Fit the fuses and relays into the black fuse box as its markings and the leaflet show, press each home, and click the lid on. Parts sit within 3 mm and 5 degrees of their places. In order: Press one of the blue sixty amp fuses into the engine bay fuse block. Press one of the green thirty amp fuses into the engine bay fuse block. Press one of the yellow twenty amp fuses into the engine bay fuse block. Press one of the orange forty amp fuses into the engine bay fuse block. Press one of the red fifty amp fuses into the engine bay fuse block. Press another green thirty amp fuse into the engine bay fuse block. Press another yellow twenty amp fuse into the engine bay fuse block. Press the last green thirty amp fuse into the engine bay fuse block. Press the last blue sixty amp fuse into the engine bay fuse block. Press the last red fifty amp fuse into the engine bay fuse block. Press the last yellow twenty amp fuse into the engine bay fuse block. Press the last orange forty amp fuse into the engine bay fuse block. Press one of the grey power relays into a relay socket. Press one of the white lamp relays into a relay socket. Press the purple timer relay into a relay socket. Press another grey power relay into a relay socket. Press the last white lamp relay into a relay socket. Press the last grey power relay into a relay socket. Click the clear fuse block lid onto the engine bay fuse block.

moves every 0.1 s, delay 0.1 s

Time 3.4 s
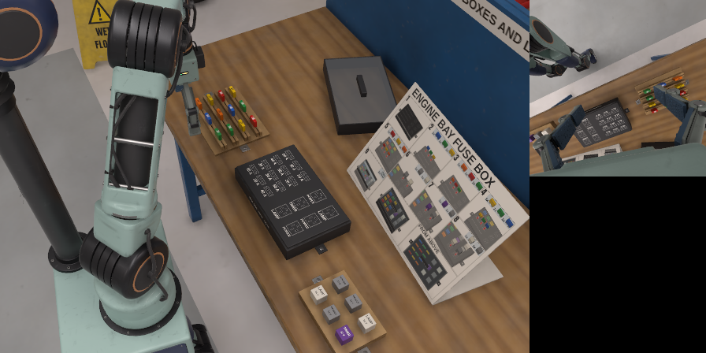C551 R453725479500600501469499595138e458614401

hold
B500501500
B501504501
B502507502
B502511503
B503515504
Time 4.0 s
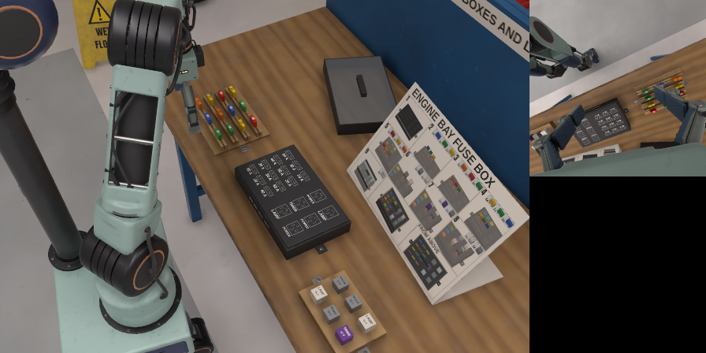C551 R453725482500600501469499595138e458614404

B503519505
B504521505
B505524506
B506527507
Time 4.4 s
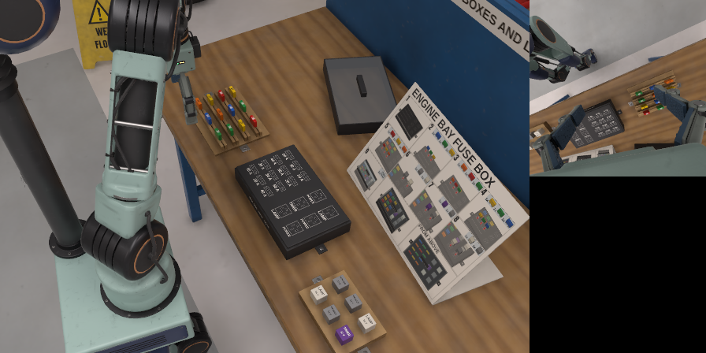C551 R450725490500600501468499595138e456614414

B506530508
B506532508
B506534509
B507535509
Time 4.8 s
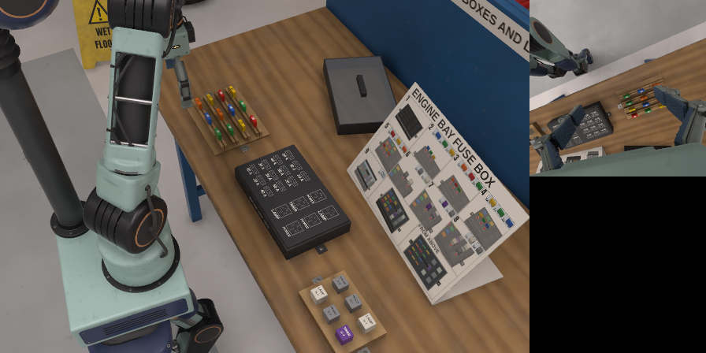C551 R445725504500600501465499594138e453614428

B507537510
B507538510
B507539510
B508538509
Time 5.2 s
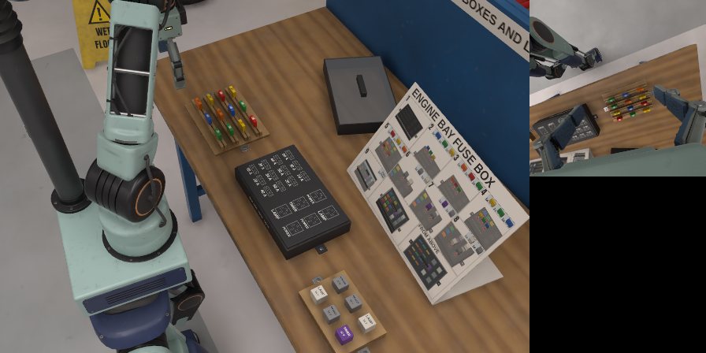C551 R437725523500600501462499593138e449614445

B508538510
B507538510
B507537509
B507536509
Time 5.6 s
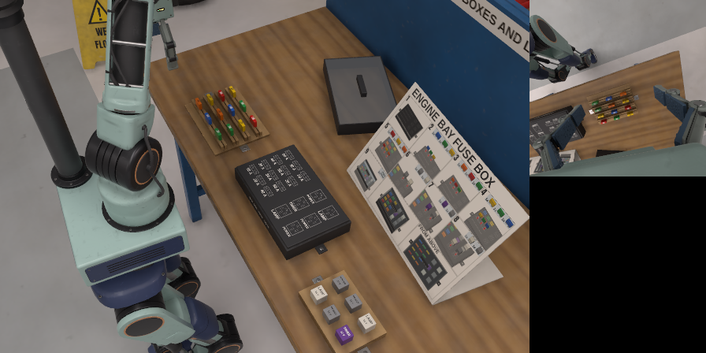C551 R431725538500600501460499592138e444614463

B507534509
B506533509
B506531508
B505528507
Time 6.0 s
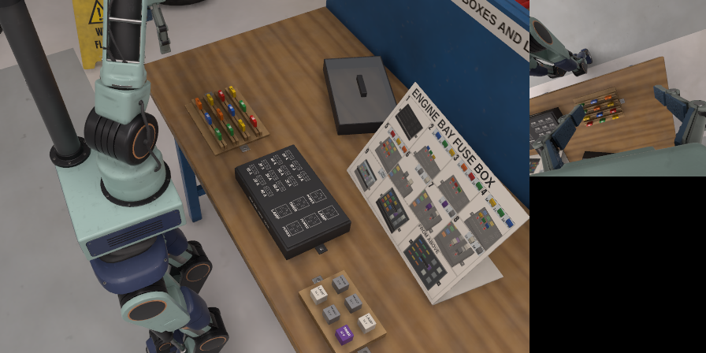C551 R425725553500600501457499590138e440614478

B505524506
B504522506
B504519505
B503516504
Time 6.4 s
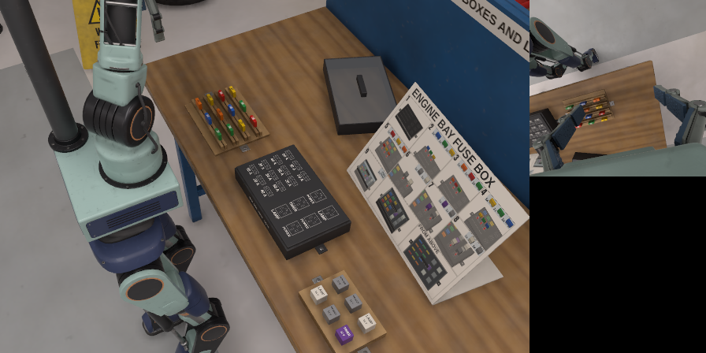C551 R420725564500600501456499590138e436614488

B502512503
B502508502
B501505501
hold
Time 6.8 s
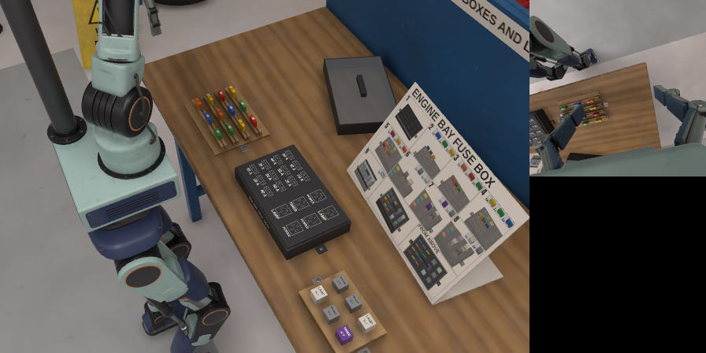C551 R418725569500600500455500589138e435614492

hold
hold
hold
hold
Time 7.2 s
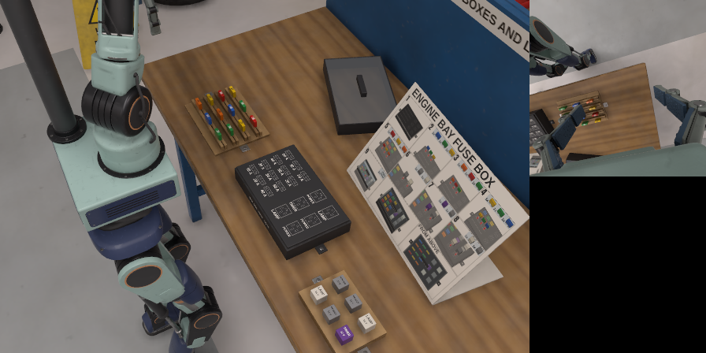C551 R417725568500600501455499589138e435614492

R503501498500492500487
R507503496500484500474
R512505493500481500500
R515506491500481500474
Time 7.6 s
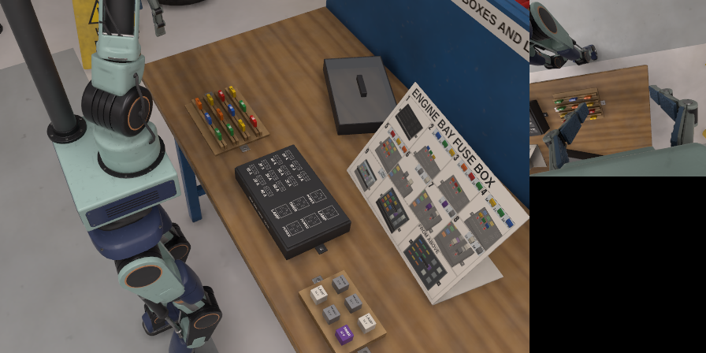C551 R420726567500600501439499579113e436614491

R520508488500481500500
R524510485500482500484
R529512483500482500500
R531514482499481500480
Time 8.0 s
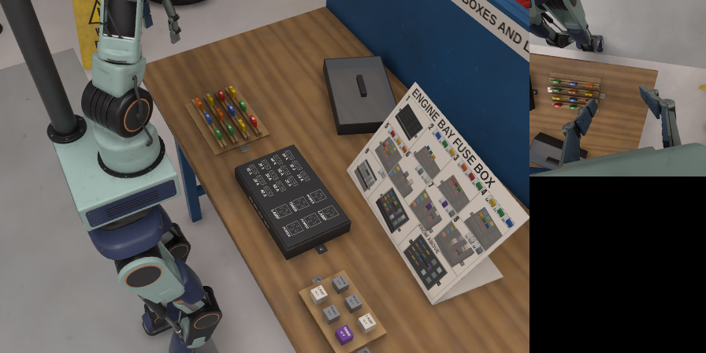C551 R431730561500600501419499559087e440613486

R532515482499481500500
R531516482500481500480
R531516481500481500500
R532516481500481499481
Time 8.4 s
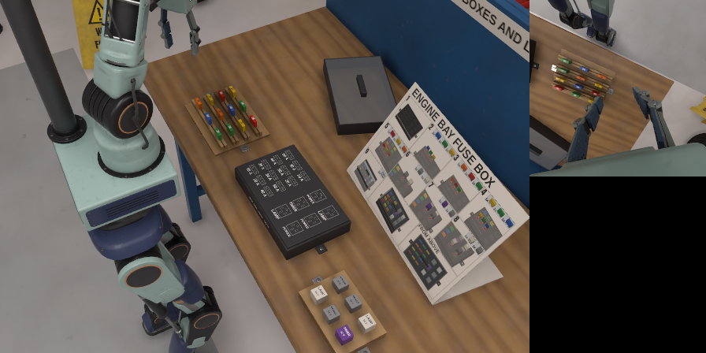C551 R444737553499600501406499533062e445613483

R532517482500481499500
R531518482500481500480
R530520482500482500500
R529521482500482499480
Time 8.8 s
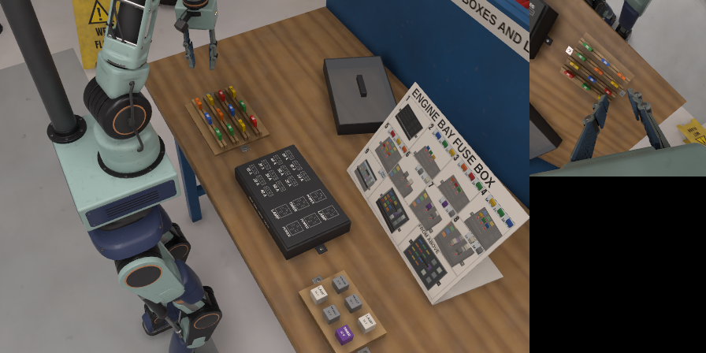C551 R459746544499600501400499502034e452614481

R527522484500481499500e523509498
R524522485500481500492
R521521488500482500500
R518521490500482499500
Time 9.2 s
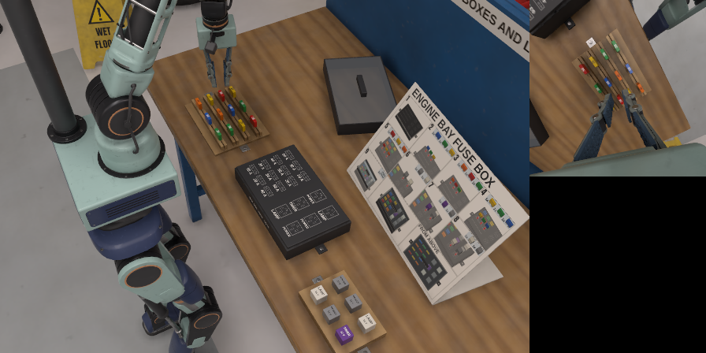C551 R469755538499600501403499477022e462619480

R513521493500481499500
R509519495500483499500
R505516497500489499500
R502512498
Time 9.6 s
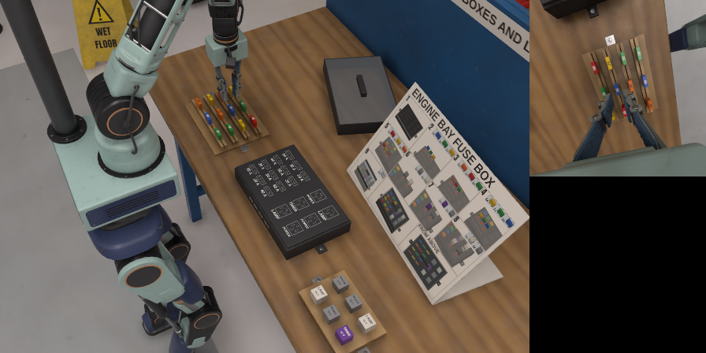C551 R473763536500600501411500454022e469623482

R500509499
R500506500
R500503500
hold
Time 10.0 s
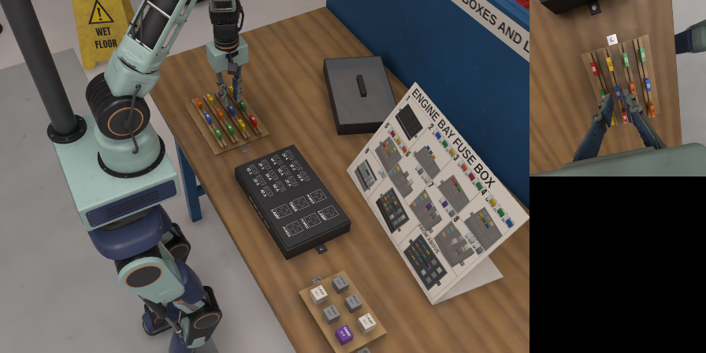C551 R473766536500600501411500454022e470625484

hold
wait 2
R500507500
R499515500
R499517500
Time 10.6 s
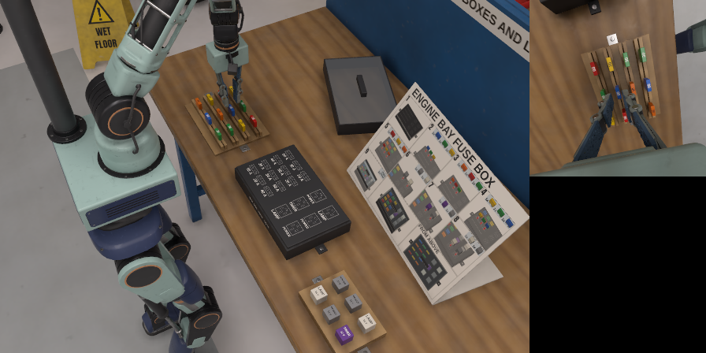C551 R473769536500600501411500454022e471626486

R500515500
R500511500
R500507500
R500503500
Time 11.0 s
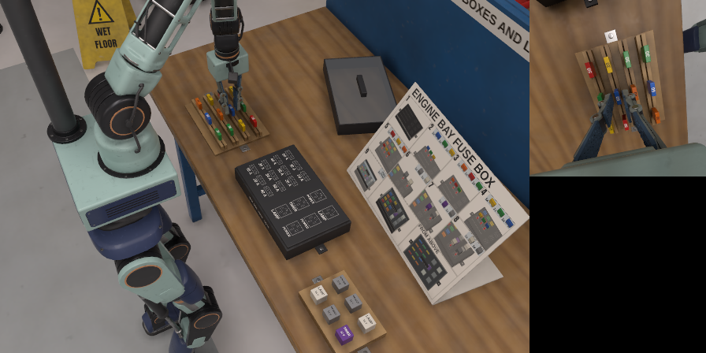C551 R473774536500600500411500454022e472629490

hold
hold
R500500500500500500478
hold
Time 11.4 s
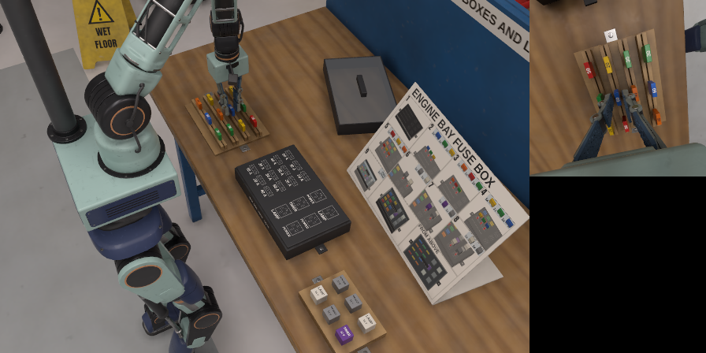C551 R473775536500600501411500454018e472629490

hold
hold
hold
hold
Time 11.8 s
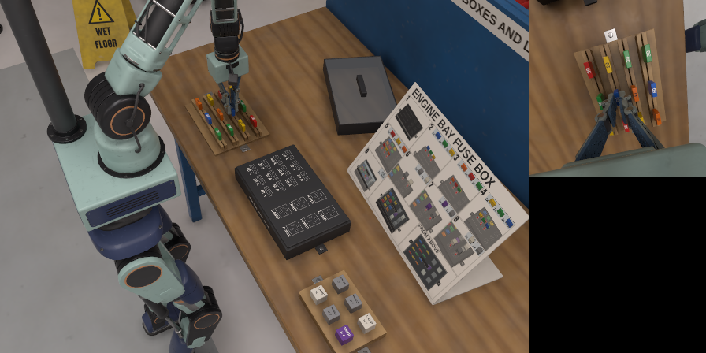C551 R473775536500600501411500454008e472629490

R500499500
R500493500
R500486499
R503477496
R508471491
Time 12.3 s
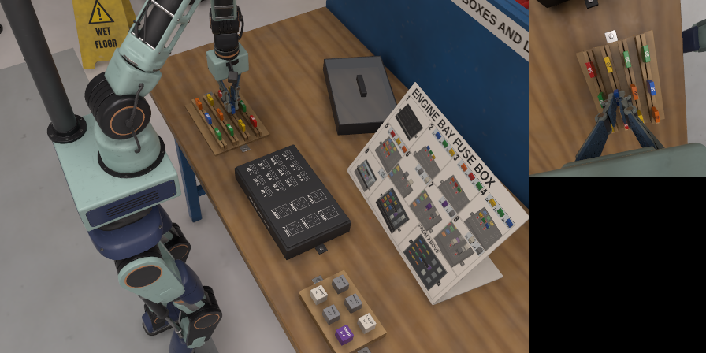C551 R473770535500600501411500454008e470625486

R517470480
R526475470
R532483463
R535490460499500501500
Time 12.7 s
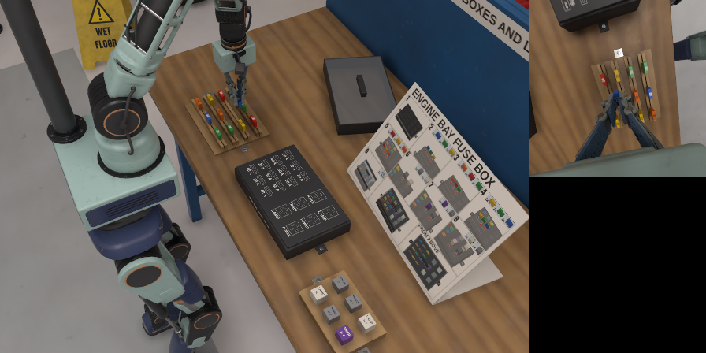C551 R482758525500600501411501454008e468619470

R536496460e506499469
R536499460e507501471
R536501459
R534502461
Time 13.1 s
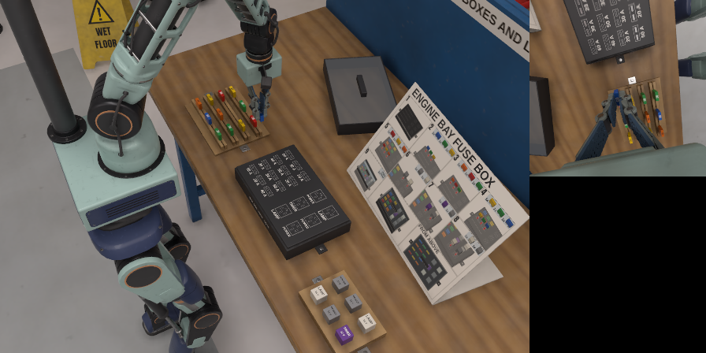C551 R498756508499600501411500454008e470619457

R530504465
R526506470
R521508477
R515510483500500500500
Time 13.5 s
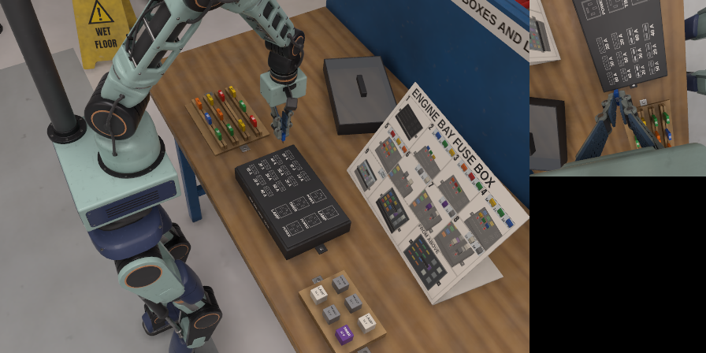C551 R510759493499600500411500454008e474622450

R508510491
R503509497
R501505500
hold
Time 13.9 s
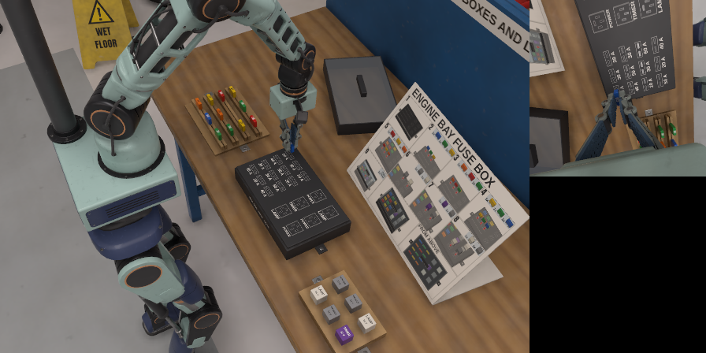C551 R513763490499600501411500454008e477624449

hold
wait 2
R499503500500500499500
R499506499
R500507499500500499500
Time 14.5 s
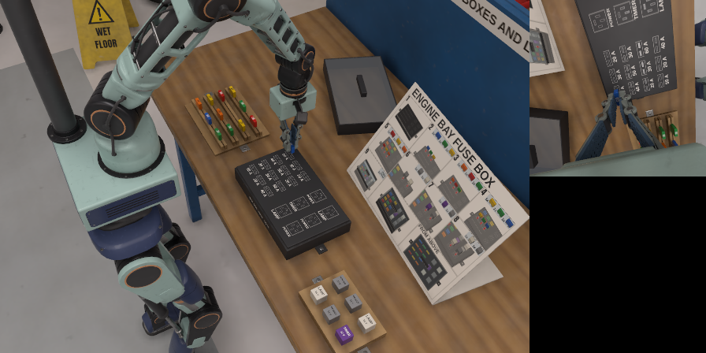C551 R513764490500600501411501454008e477624449

R501507500
R500507500
R500508500
R500510500
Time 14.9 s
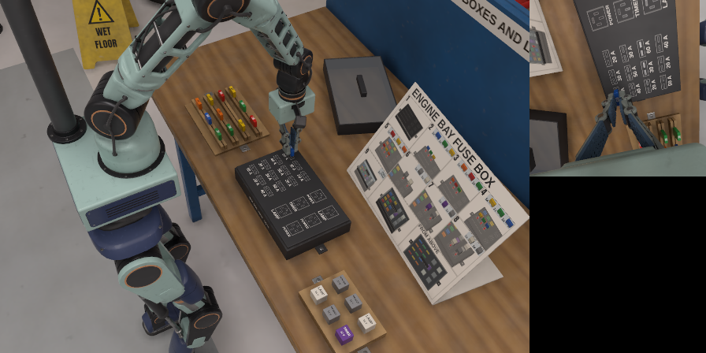C551 R513767490501600501411501454008e479625450

R500510500
R500511500
R500509500
R500506500
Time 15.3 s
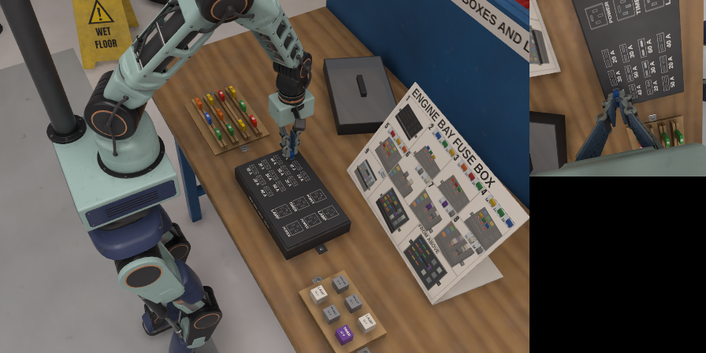C551 R513768490501600501411501454008e480626451

R500503500
R500501500
R500499500
R500498500
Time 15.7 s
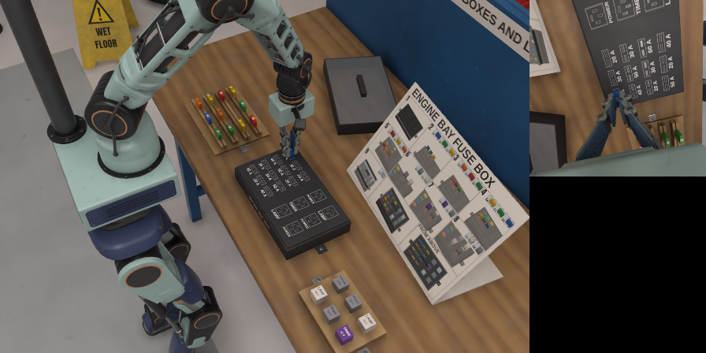C551 R513768490501600501411501454008e480626451

hold
hold
R500500500
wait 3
R500500500500500500514
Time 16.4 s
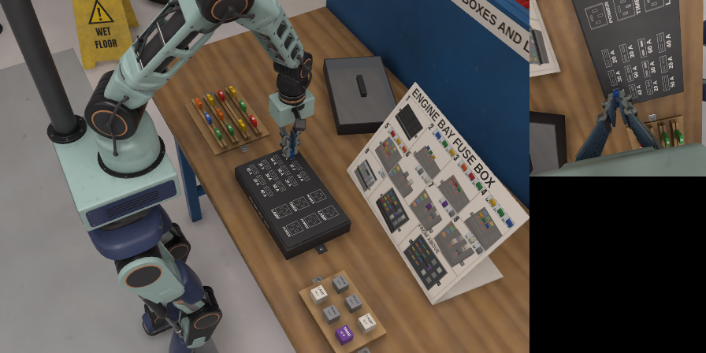C551 R513768490501600501411501454008e480626451

hold
hold
hold
R500497500
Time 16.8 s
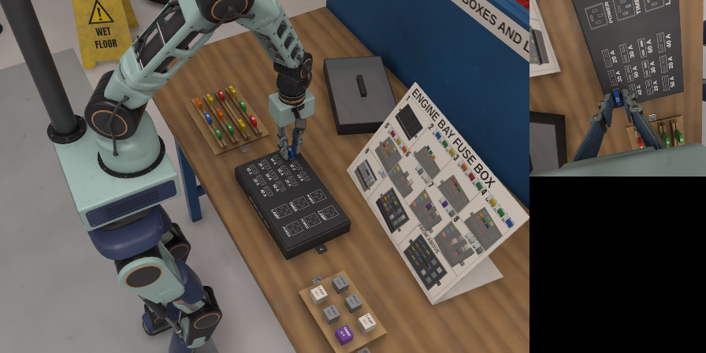C551 R513768490501600501411501454022e480626451

R500491500
R497485501
R489482506
R479483513
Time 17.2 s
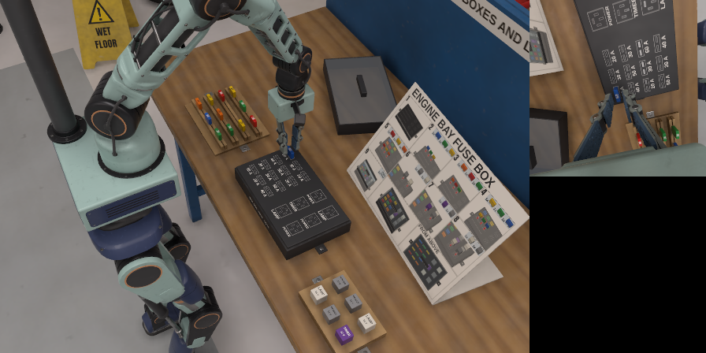C551 R511762491501600501411501454022e475622450

R468488521
R461493527
R457497529
R458500528500500501500
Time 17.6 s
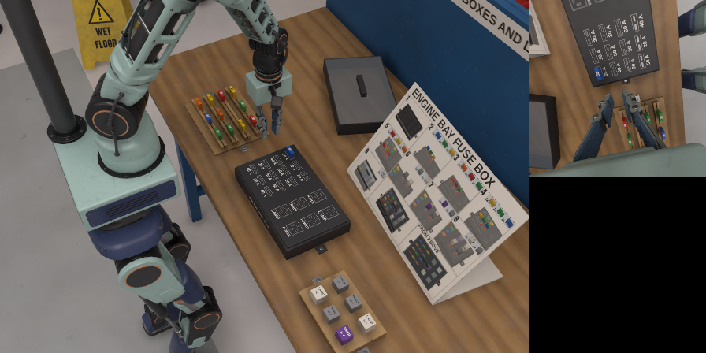C551 R495759501501600501411501454022e467617458

R458502528
R462504525
R467507521
R473510518
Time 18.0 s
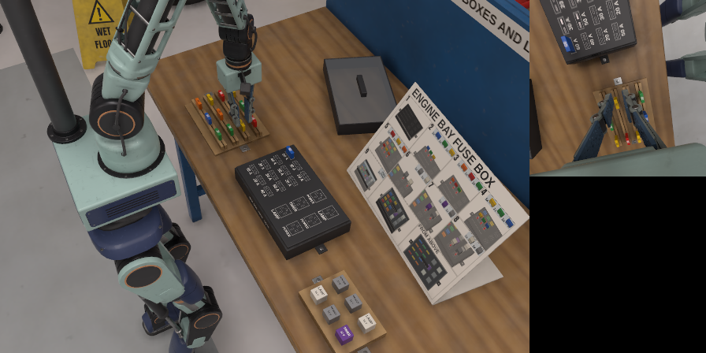C551 R479760512501600500411501454022e463616467

R480513513
R489514508
R495512503
R499507501
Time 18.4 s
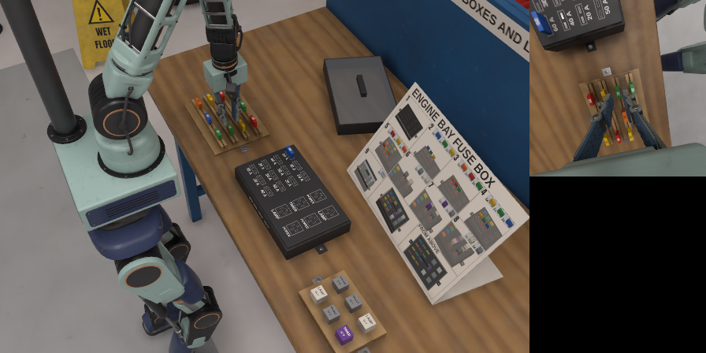C551 R473766516500600500411500454022e465618475

R500503500
hold
hold
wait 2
R500507500
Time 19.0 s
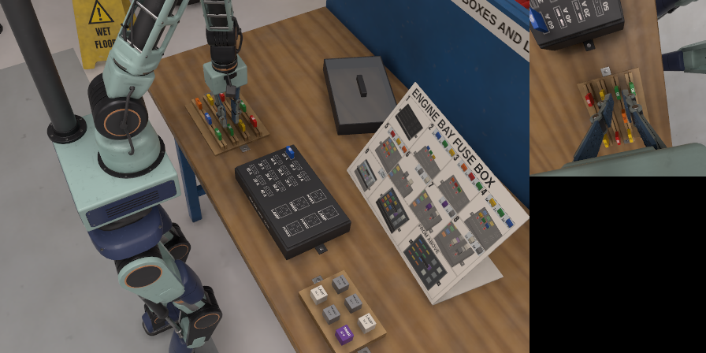C551 R473767516500600501411500454022e466619475

R500514501
R500516501
R501514500
R500510500
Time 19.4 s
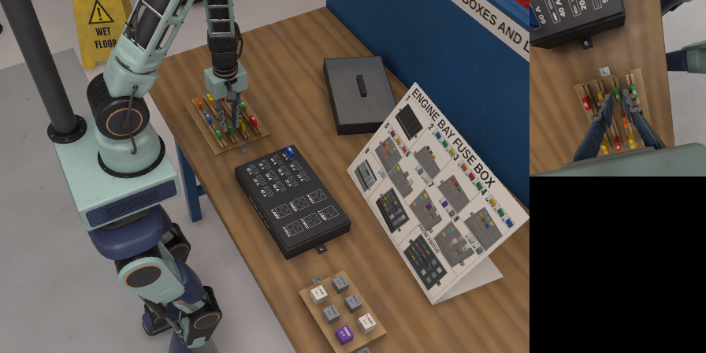C551 R473773516500600501411500454022e469622480

R500507500
hold
hold
hold
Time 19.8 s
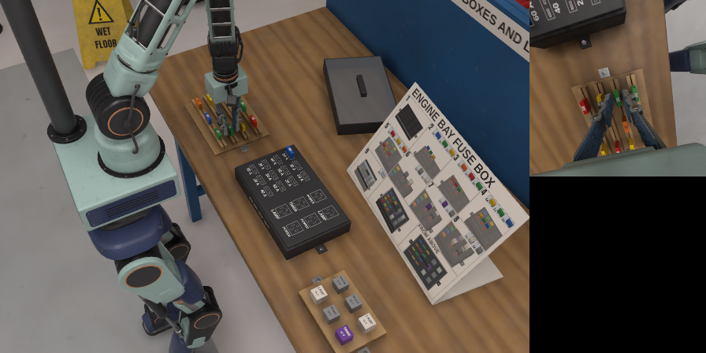C551 R473774516500600501411500454022e469623482

R500500501500500500478
hold
R500500500
hold
hold
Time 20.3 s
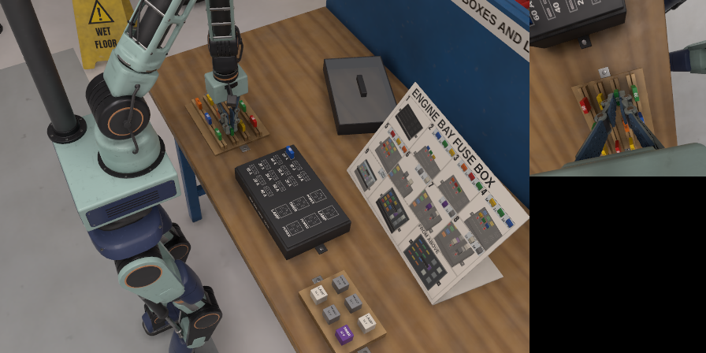C551 R473775517500600501411500454008e469623482

hold
R500497500
R500490500
R501481498
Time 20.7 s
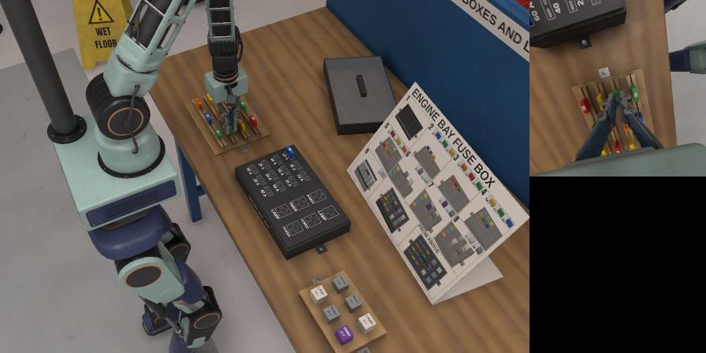C551 R473773517500600501411500454008e468622481

R504472496
R512467490
R523468481
R533474474
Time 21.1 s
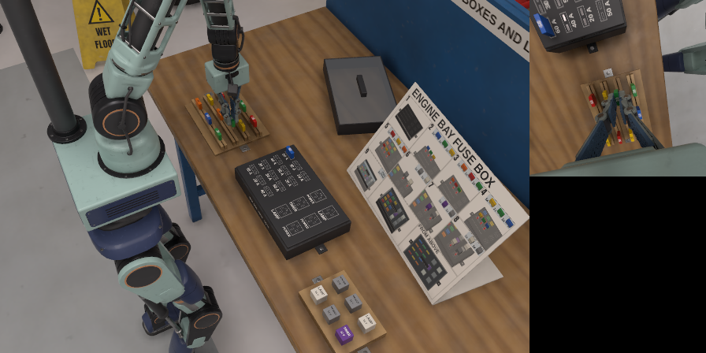C551 R476761514501600501411501454008e462615467

R539482469
R542490467e505501471
R544496466
R543500466
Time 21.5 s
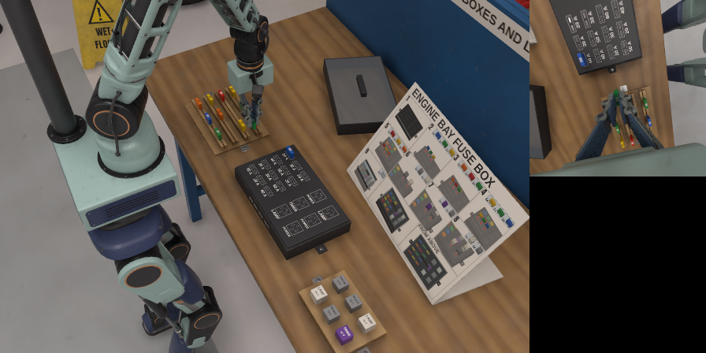C551 R493754500500600501411500454008e464615453

R542503466
R539505468
R534508473
R526512479
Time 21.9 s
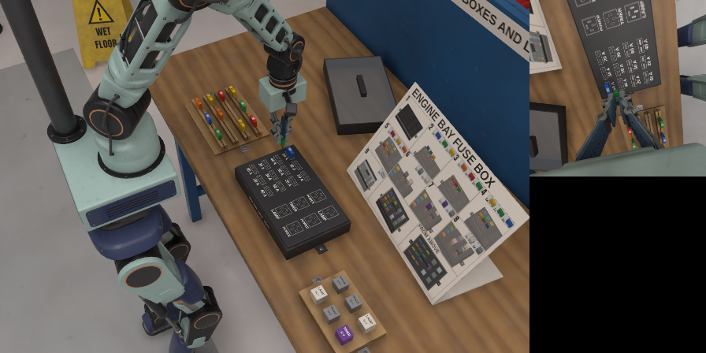C551 R513756485500600501411500454008e471620445

R518516486
R509515493
R503511498
R501507500
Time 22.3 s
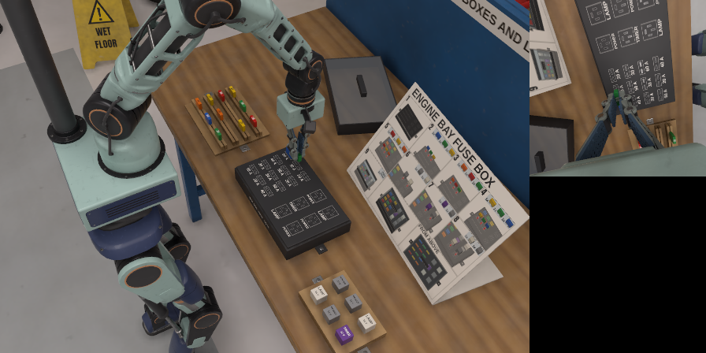C551 R518762481500600501411500454008e476624444

hold
hold
hold
hold
hold
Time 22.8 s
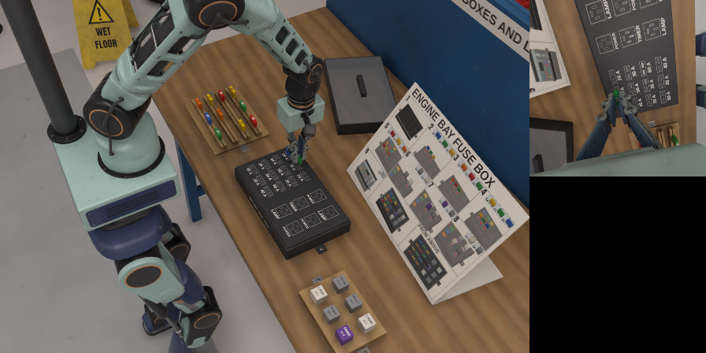C551 R518763481501600501411501454008e477624444

R500502501
R500505501
R500506501
R500506500
R500507500
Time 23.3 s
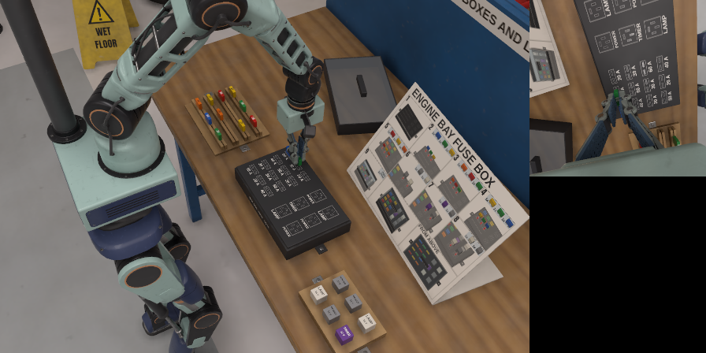C551 R518765481500600501411501454008e479625445

R500508500
R500510500
R500510500
R500511500
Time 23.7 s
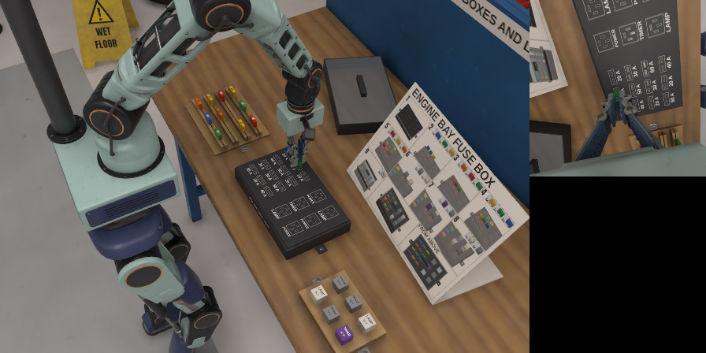C551 R518767481501600501411501454008e480627446

R500510500
R500506500
R500503500
R500501500
